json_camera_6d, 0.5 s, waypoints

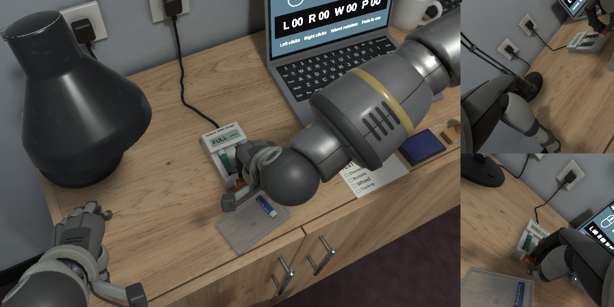R 30 44 689, -2 52 85, -29 -82 49, 9, tips 12 29 105, 20 50 105, 5 51 105, -8 35 47, -18 35 43. L -179 134 567, -4 43 90, 14 90 -42, 81, tips 13 10 103, 18 -89 104, 3 -90 105, -11 -90 102, -24 -88 86. Camera 684, 2 -52 -85
{"right": {"position": [0.030, 0.044, 0.689], "rotation": [-0.956, 0.240, -0.168, -0.292, -0.818, 0.495], "gripper": 0.009, "thumb": [0.012, 0.029, 0.105], "index": [0.020, 0.050, 0.105], "middle": [0.005, 0.051, 0.105], "ring": [-0.008, 0.035, 0.047], "little": [-0.018, 0.035, 0.043]}, "left": {"position": [-0.179, 0.134, 0.567], "rotation": [0.989, -0.110, 0.095, 0.140, 0.896, -0.422], "gripper": 0.081, "thumb": [0.013, 0.010, 0.103], "index": [0.018, -0.089, 0.104], "middle": [0.003, -0.090, 0.105], "ring": [-0.011, -0.090, 0.102], "little": [-0.024, -0.088, 0.086]}}

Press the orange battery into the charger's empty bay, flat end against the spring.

{"right": {"position": [0.030, 0.019, 0.700], "rotation": [-0.577, 0.690, -0.438, -0.817, -0.499, 0.290], "gripper": 0.000, "thumb": [0.014, 0.047, 0.098], "index": [0.018, 0.041, 0.102], "middle": [0.005, 0.041, 0.101], "ring": [-0.008, 0.035, 0.047], "little": [-0.018, 0.035, 0.043]}, "left": {"position": [-0.179, 0.134, 0.568], "rotation": [0.989, -0.110, 0.095, 0.140, 0.896, -0.422], "gripper": 0.081, "thumb": [0.013, 0.010, 0.103], "index": [0.018, -0.089, 0.104], "middle": [0.003, -0.090, 0.105], "ring": [-0.011, -0.090, 0.102], "little": [-0.024, -0.088, 0.086]}}
